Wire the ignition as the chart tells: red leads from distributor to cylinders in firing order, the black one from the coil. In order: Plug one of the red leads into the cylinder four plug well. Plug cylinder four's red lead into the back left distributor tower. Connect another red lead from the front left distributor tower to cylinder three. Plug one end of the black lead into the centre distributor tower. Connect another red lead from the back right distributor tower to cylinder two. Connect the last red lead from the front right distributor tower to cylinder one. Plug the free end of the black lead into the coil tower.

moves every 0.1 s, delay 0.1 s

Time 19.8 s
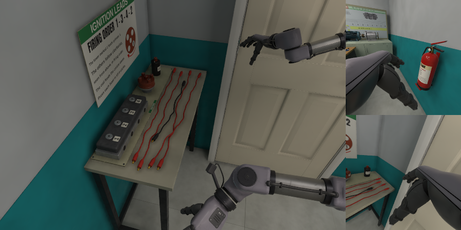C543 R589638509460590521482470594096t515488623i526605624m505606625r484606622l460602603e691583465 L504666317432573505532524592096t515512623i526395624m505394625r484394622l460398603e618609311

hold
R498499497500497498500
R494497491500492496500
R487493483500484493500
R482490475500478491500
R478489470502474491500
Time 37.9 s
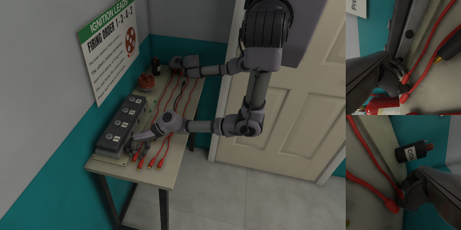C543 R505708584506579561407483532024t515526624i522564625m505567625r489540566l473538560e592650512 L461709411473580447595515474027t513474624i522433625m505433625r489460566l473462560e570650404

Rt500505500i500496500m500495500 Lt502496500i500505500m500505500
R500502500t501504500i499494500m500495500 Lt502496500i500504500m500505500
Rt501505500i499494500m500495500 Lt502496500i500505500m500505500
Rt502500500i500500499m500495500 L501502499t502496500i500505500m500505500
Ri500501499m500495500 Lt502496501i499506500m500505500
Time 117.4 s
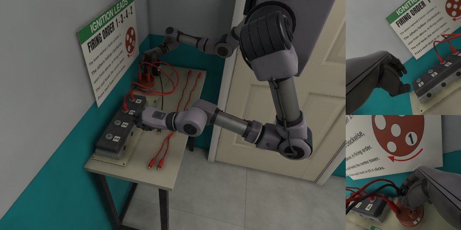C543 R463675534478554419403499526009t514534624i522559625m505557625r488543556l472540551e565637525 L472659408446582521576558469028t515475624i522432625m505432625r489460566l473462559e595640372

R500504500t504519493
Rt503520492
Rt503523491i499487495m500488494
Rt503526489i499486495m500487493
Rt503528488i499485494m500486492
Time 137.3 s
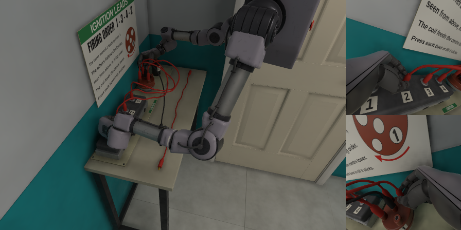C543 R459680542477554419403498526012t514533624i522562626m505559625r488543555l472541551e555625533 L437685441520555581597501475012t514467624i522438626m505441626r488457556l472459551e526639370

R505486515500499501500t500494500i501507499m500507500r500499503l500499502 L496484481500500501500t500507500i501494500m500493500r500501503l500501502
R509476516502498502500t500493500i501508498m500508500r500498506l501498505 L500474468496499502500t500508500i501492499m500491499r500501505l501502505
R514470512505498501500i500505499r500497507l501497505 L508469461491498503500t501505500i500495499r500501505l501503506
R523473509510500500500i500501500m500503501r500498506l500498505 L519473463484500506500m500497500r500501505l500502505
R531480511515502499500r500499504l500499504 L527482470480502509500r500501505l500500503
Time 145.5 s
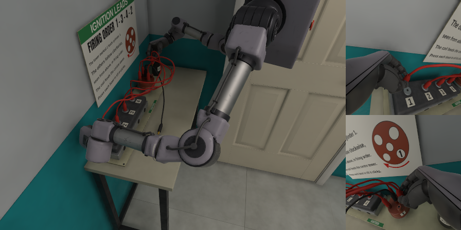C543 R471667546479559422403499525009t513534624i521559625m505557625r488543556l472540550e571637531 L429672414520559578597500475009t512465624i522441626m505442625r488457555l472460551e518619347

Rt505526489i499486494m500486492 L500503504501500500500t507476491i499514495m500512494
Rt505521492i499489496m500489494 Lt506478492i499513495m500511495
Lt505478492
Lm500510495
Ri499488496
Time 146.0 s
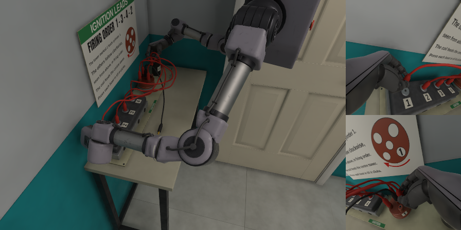C543 R471668545479558421403500525009t514534624i522559625m505557625r488543556l472540550e570636531 L429674415521558579597500474009t514466625i522441626m505443625r488457555l472460551e517622350

hold
R500501499 L500501500
R500504496 L501503502
R499507493 L502506505
R499510490 L503508508499500499500
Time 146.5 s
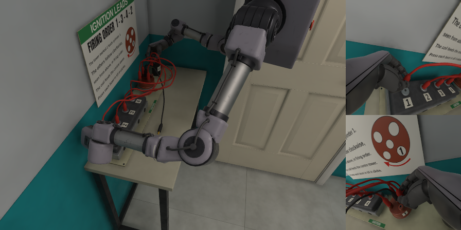C543 R471669544479558421403500525009t514534624i522559626m505557625r488543556l472540550e570637530 L429674416521558579597500474009t514466625i522441626m505443625r488457555l472460551e518622351

R499511489 L504510509
R500510490 L504508508499500500500
R499508491 L503507506
R499505494 L501505504
R499503496t503521492 L500503503
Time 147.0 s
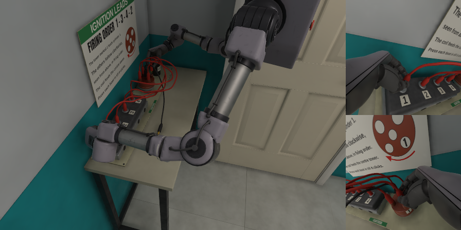C543 R470674539479558421403500525009t514534624i522559626m505557625r488543556l472540550e570638526 L431679420521559578597499474009t514466625i522441626m505443625r488457555l472460551e519626355

L500501501
hold
hold
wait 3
R501500500
R501501501 L500500501t503477492
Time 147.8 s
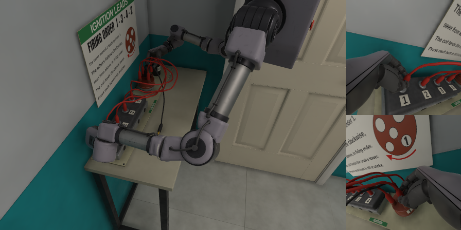C543 R470674538479558421403500525009t514534624i522559626m505557625r488543556l472540550e570638525 L431679420521559578597499475009t514466625i522441626m505443625r488457555l472460551e519627355

R501503501 L501503501
R501505500 L501505501
R500506500 L500507500
R500506500 L500506500
Rt503522492i499487495m500488494 L500504500
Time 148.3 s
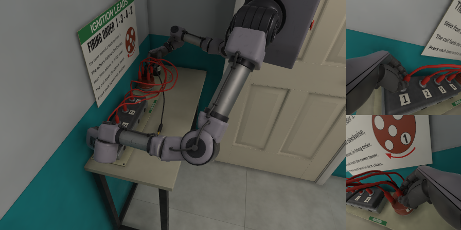C543 R470676539479557421403500525009t514534624i522559626m505557625r488543556l472540550e570638526 L431681420521559578597499474009t512466625i521441626m505443625r488457555l472460551e519628356

Rt503525491i499485494m500487494 L501502499499500500500
Rt503528489i499483493m500486493 Lt505474489i499514494m500512494
Rt503529488 Lt506471488i499516494m500513493
Rm500486492 Lt506469486i499517493m500514492
R501502500
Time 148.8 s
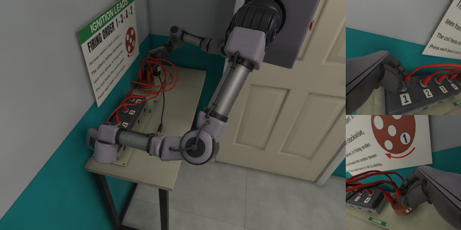C543 R470676539479557421403500525009t514534624i522559626m505556625r488543556l472540550e570638526 L431682420521559578597499474009t513466624i521441625m505443625r488457555l472460551e519628357

R500500500
R500498500 Lm500515492
R500497500
Rt504526490i499485494m500487493
Rt504520493i499488496m500489495
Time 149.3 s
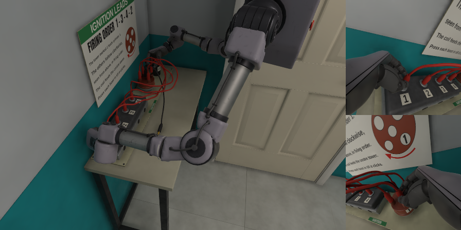C543 R470675539479558421403500525009t512534624i521558625m505557625r488543556l472540550e570638526 L431682420521559578597499474009t512465624i521441626m505442625r488457555l472460551e519628356

hold
Ri499488495
Rm500489494
R501500500497500500500
R501500501495500501500
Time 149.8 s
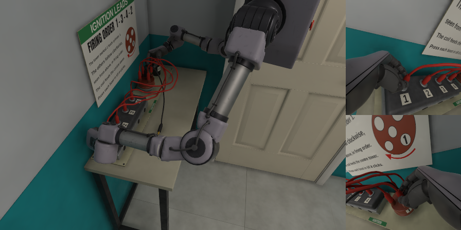C543 R470675539479557421403500525009t512533624i521558625m505557626r488543556l472540550e570638526 L431682420521559578597499474009t512465624i521441626m505442625r488457555l472460551e519628356

R501500502495500501500
R501500501497500500500 Lt508470487
R500502500498500500500t505522492i499489496
R500504500
R500505500
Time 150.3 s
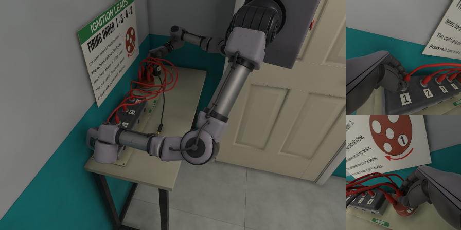C543 R470675539479552417403501525009t513533624i521558625m505557625r488543556l472540550e570637528 L431682420521559578597499475009t513465624i522441626m505442625r488457555l472460551e520628356

R501504500
R501503499
hold
hold
hold
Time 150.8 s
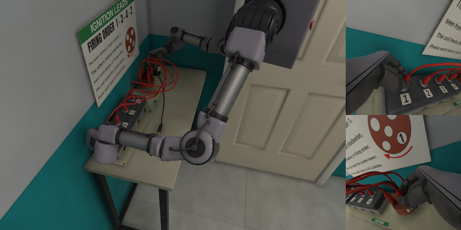C543 R470677539479552417403501525009t513533624i521558625m505556625r488543556l472540550e570637528 L431682420521559578597499475009t513465624i522441626m505443625r488457555l472460551e520628356

R502504499 L502504499
R503506498 L503506498
R503507498t504523491i499487495 L504507498
R504508498t505526490i499486494m500488494 L504507498
R504508498t505528488i499485494m500486493 L505509498
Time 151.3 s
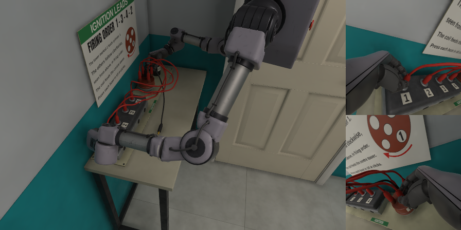C543 R470678539478552417403500525009t514534624i521558625m505557625r488543556l472540550e570637528 L431683420521559578597500475009t514465624i522441626m505443625r488457555l472460551e520628357

R505509498t505530487i499484493m500485492 L506510498
R505509497 L507511498
R506510497t505529488i499483493 L508511497
R507511497 L509512497t503470487i498519493
R507511497 L509512497t503469485i499518493
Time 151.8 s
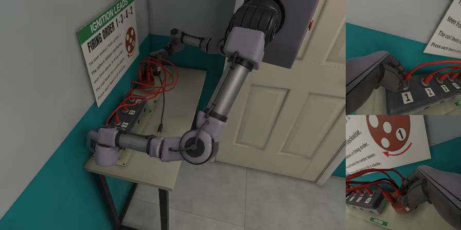C543 R470680539478552417403500525008t514534624i521559625m505557625r488543556l472540550e570637528 L431684420520559579597501475009t516465624i522440626m505442625r488457555l472460551e520628357

hold
hold
hold
hold
hold
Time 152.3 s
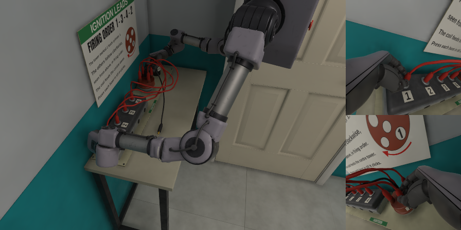C543 R470680539478551417403499525008t515534624i521559625m505557625r488543556l472540550e570637528 L431685420520559579597501475008t515463624i522439626m505441626r488457555l472460551e520629357

hold
R505506497500500499500t502522492i499487495m500489495 L505506498499500499500t503478491i499515495m500513494
R504504498500500500500t501508498i500496499m500496499 L504504499499500500500t501492497i500505498m500504498
R502502499t500499500i500501500m500501500 L502502499t500501500i500499500m500499500
R501501499500500500500 L501500500
R500500499t500499500m500501500 L499499501t500501500m500499500
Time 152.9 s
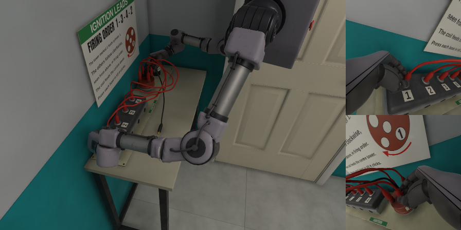C543 R471680539477551417403499526012t515533624i522561626m505558626r488543556l472540550e570637528 L432685419520559578597500475011t516464624i522436627m505440626r488457555l472460551e520629357

R499498500t500499500i500500499m500501500 L499497500t500501500i500500499m500498500
R501494506t500497500i500502500m500503500 L500491492501500500500t500503500i500498500m500497500
R502488510t500493500i501506500m500508500r500499503l500499503 L502483482500500500500t500508500i501494499m500494500r500501503l500501502
R502477506499499503500t500493500i501507500m500509500r500498506l501498505 L509478473493504501500t500509500m500493499r500501505l500501504
R502469497498499505500t500496500r500497507l501498506 L517479470486509501500r500501505l500501504
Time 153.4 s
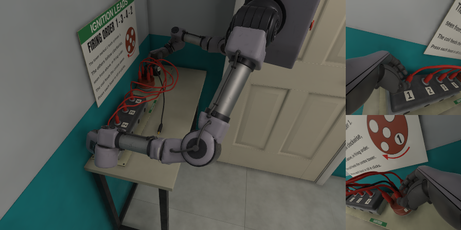C543 R471674541477551417403498525025t514526624i522567625m505566626r488542559l473539553e571637530 L433679413521562576596500473024t515471624i522432625m505434626r488458558l472461553e520622349

R509467493500500506500i500502500r500498506l500499505 L524488476480513501500i500499500m500498500r500501506l500501505
R518468493504501508500r500499504l500500504 L529499484475515501500r500501505l500501504
R526474490509499510500l500500502 L533507490473514502500t500501501i500501500r500501504l500501504
R531480485514497512500r500500501 L535510490472512503500
R533489483516495511500 L535510488474509504500
